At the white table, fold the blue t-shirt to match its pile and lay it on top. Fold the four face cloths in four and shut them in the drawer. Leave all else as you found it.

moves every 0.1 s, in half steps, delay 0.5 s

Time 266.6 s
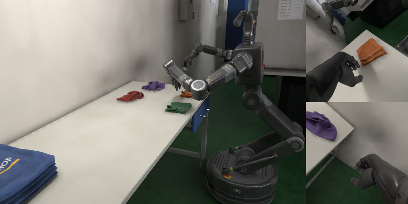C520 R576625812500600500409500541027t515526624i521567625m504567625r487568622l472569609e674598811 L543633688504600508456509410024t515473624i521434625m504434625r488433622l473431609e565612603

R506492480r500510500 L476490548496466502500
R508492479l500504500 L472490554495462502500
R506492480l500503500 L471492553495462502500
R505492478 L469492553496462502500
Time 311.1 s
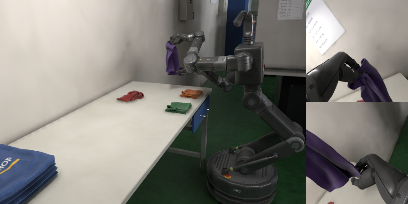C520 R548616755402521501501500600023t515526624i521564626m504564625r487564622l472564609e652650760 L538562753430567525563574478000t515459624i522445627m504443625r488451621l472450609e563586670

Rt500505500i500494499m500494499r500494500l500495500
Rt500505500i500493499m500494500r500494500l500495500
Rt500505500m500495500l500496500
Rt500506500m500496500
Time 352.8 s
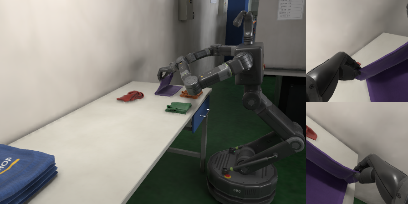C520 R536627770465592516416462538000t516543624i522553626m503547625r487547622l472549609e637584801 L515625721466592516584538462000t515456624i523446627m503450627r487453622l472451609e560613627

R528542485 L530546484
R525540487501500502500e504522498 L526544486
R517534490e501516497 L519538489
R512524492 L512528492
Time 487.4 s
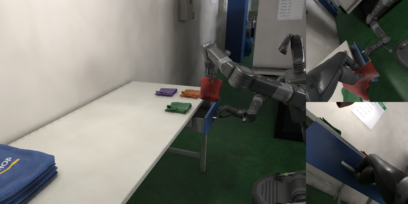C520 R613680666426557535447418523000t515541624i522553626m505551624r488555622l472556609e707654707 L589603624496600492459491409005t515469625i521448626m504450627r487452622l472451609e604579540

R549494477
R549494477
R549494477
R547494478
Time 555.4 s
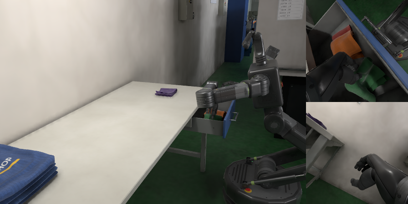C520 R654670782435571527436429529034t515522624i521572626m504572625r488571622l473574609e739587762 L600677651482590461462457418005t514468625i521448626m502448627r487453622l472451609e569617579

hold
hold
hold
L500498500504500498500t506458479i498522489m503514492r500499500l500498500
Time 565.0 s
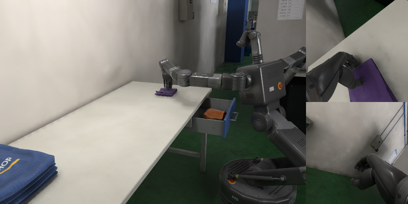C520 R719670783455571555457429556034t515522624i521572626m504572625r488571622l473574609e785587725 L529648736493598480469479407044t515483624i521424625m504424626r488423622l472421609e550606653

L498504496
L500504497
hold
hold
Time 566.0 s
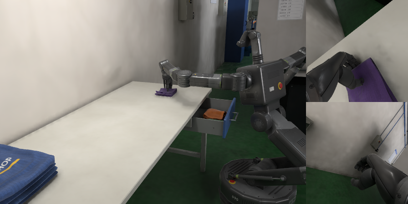C520 R719670783455571555457429556034t515522624i521572626m504572625r488571622l473574609e785587725 L529650736493598481469479407044t515483624i521424625m504424625r488423622l472421609e550607653

Lt500494500i500506500m500505500r500506500l500505500
L498504493496500502500
L497504490m500505500r500506500
L497504490493500502500t500493500i500506500m500506500r500506500l500505500
L497502490i500506500r500506500l500505500
L497502490494500501500t500494500i500506500m500506500r500506500l501505500
L497502490496500502500t500493500i500506500m500506500r500506499l501506500
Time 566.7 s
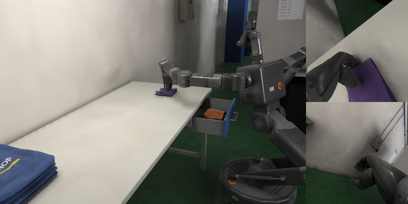C520 R719670783455571555457429556034t515522624i521572626m504572625r488571622l473574609e785587725 L529650736493598481469480407042t515482625i521425626m504425626r488425622l472422609e550607653

L499500492496500502500t500493499i500507499m500506499r500506499l500505500
L497500490496500502500t500493499i500507499m500506499r500506500l500505500
L496502492494500501500t501492499i500507500m500506500r500505500l500505500
L496502492494500501500r500505500l500506500
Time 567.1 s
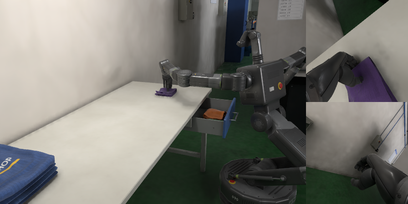C520 R719670783455571555457429556034t515522624i521572626m504572625r488571622l473574609e785587725 L528650734492597477469476408027t515476625i521434626m504433626r488434622l472430609e550606653

L499502492494500501500t501498499i500507499m500506499r500506500l500506500
L497502490496498502500i500509499m500507499r500505500l500506500
L497502490496498502500i500509499m500507499r500506500l500506500
L496500489496500502500i500508498m500506499r500506500l500506500
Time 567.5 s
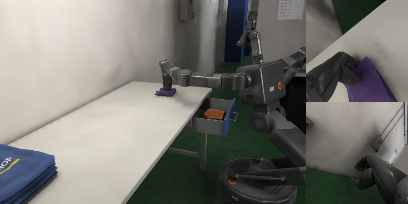C520 R719670783455571555457429556034t515522624i521572626m504572625r488571622l473574609e785587725 L528650733491596475469473409018t514471625i521439626m504438625r487440622l472435609e550606653

L497500490494500501500i500508497m500506499r500506500l500506500
L499502492496500502500i500504499m500506499l500505500
Li500501499m500506499
Lt502484497i499506498m500503498
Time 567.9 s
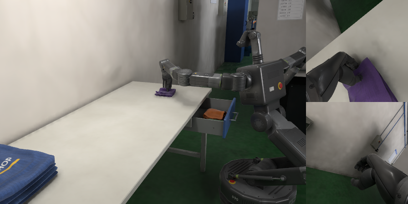C520 R719670783455571555457429556034t515522624i521572626m504572625r488571622l473574609e785587725 L527650732490595471470469410015t514474625i521444626m504443626r487446622l472442609e551605654

L498502496t503467490i498515494m501507496
Lt506453480i497521489m501511493
L498502496t507451477i497522488m501513493
Lt508452477m501514493
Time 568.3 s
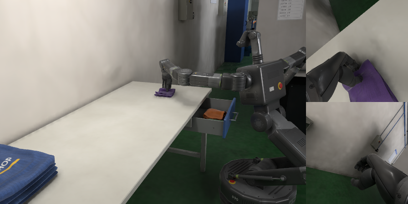C520 R719670783455571555457429556034t515522624i521572626m504572625r488571622l473574609e785587725 L527650730489594468471466411013t514476625i522448626m504449626r487452622l472450610e551605654

Li497523488m502514493
Lr502507496
Lm499515492
Lt508452476i497524487
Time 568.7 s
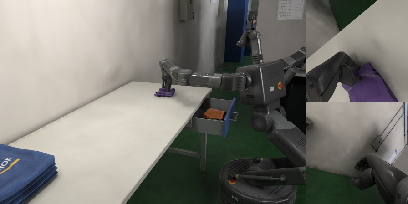C520 R719670783455571555457429556034t515522624i521572626m504572625r488571622l473574609e785587725 L527650730489594468471466411007t513473625i522452625m503449626r487452623l472451610e551605654

hold
L500494497
L500488497m501515492
L499478494
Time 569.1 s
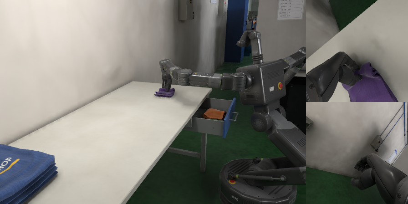C520 R719670783455571555457429556034t515522624i521572626m504572625r488571622l473574609e785587725 L527650730489594468471466411006t513472625i521451625m505449626r487452623l472451610e551605654

L499466494
L500456493
L500454493
L500454493498500499500
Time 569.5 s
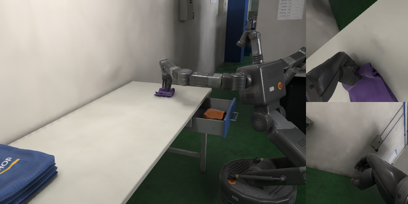C520 R719670783455571555457429556034t515522624i521572626m504572625r488571622l473574609e785587725 L527650730489594467471466411006t513472625i521452625m504450626r488453622l472451610e551605654

L500456493
L499462494
L499468494
L499480494
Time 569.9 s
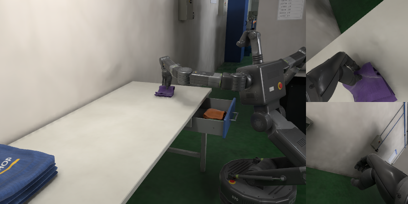C520 R719670783455571555457429556034t515522624i521572626m504572625r488571622l473574609e785587725 L527643729489594468471466411006t513472625i521452625m504450626r488453622l472451610e551602654

hold
L500496497
hold
hold
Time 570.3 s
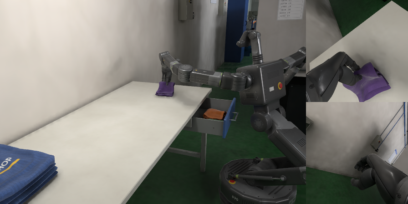C520 R719670783455571555457429556034t515522624i521572626m504572625r488571622l473574609e785587725 L527634728489594467470466411006t513472625i521452625m504450626r488453622l472451610e551598655

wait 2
L500484497
L501468496
L502446494503502500500
L506436492500504500500
L509428492500506500500e514458511
L517432491500508500500e512460507
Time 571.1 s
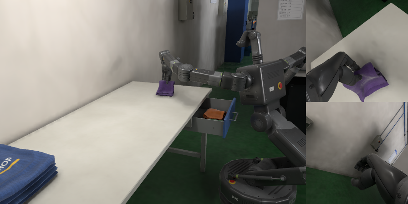C520 R719670783455571555457429556034t515522624i521572626m504572625r488571622l473574609e785587725 L527633728489594467470465411006t513472625i521452625m504450626r488453622l472451610e551597655

L530440488500514500500
L544448489499520502500
L553460487497522500500
L557468488497524500500
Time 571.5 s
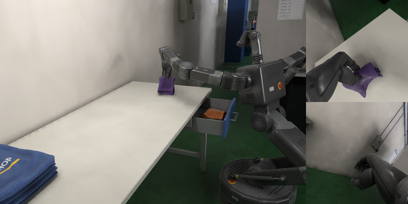C520 R719670783455571555457429556034t515522624i521572626m504572625r488571622l473574609e785587725 L527624727489594468469466411006t513472625i521452625m504450626r488453622l472451610e553593656

L558478487497524500500
L558482487500524500500
L558488487500522500500
L557492488500522500500e496496492
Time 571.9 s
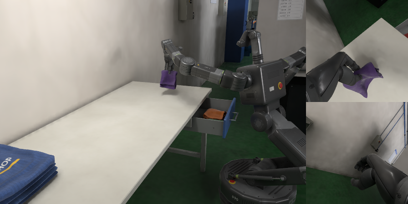C520 R719670783455571555457429556034t515522624i521572626m504572625r488571622l473574609e785587725 L533612726485594469461466414006t513472625i521451625m504450626r488453622l472451610e554586656

L560494491497524500500
L562494492497524500500
L562494492500524500500
L559496492500522500500
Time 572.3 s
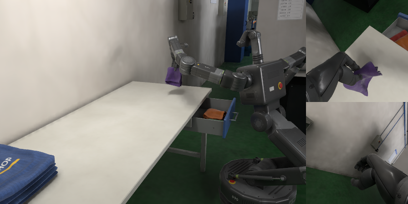C520 R719670783455571555457429556034t515522624i521572626m504572625r488571622l473574609e785587725 L546606724479593471446464424006t514472625i521451625m504450626r488454621l472451610e553586653

L549498492500518500500
L536498495498514499500
L520498497500508500500
L507498498
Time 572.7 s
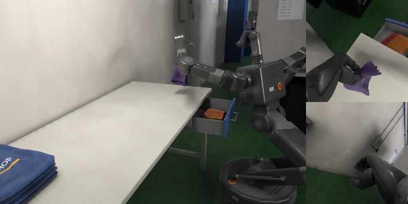C520 R719670783455571555457429556034t515522624i521572626m504572625r488571622l473574609e785587725 L557606723474593474436463433006t515471625i521451625m504450626r488455621l472451610e553585653

L501498496500500500500
hold
hold
hold
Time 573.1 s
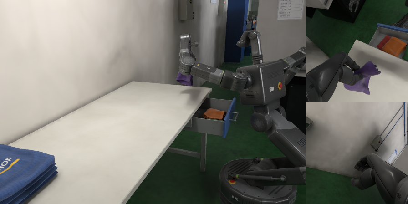C520 R719670783455571555457429556034t515522624i521572626m504572625r488571622l473574609e785587725 L567605722471593477427463442006t516471625i521451625m504451626r488455621l472451610e553586654

B495501505
B485504517
B472508531
B460511544
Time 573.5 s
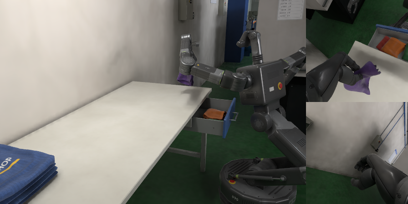C520 R719670783455571555457429556034t515522624i521572626m504572625r488571622l473574609e785587725 L568605722471593477427463443006t516471625i521451625m504451626r488455621l472451610e553586654

B450513555
B441515564
B437516569
B435516570
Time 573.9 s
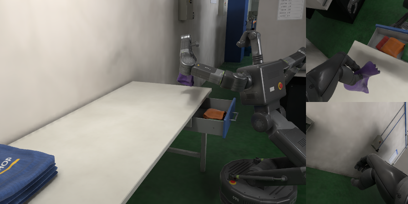C520 R717671783454571554456430556034t515522624i521572626m504572625r488571622l473574609e784587725 L567606719471593476428462442006t516471625i521451625m504451626r488455621l472451610e554586649

B437515570
B440514566
B448513558
B456511549
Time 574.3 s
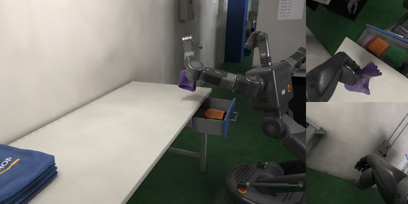C520 R704670767447571547448429548034t515522624i521572626m504572625r488571622l473574609e778586720 L565605681475593473437463432006t515471625i521451625m504450626r488455621l472451610e562586611

B467509537
B479506523
hold
hold
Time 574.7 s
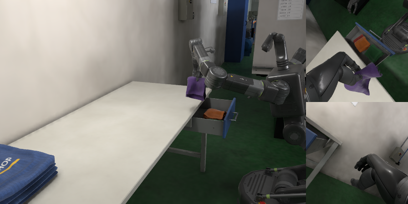C520 R690669744439570535440429537034t515522624i521572626m504572625r488571622l473574609e772587714 L571605632481593468452463420006t514472625i521451625m504450626r488454621l472451610e582586564

hold
hold
hold
hold
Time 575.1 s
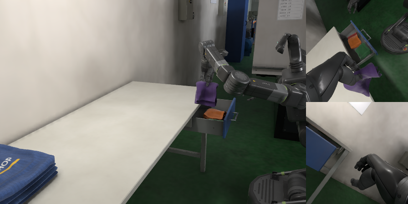C520 R684670730435570528436429529034t515522624i521572626m504572625r488571622l473574609e769587710 L580605604484593467462463415006t513472625i521451625m504450626r488454621l472451610e598586538

hold
hold
hold
L501498497
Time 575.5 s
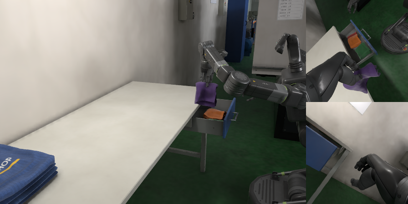C520 R684670731435571528436429530034t515522624i521572626m504572625r488571622l473574609e769587710 L578606606485593466461463416006t513472625i521452625m504450626r488454621l472451610e598586539

hold
hold
hold
hold
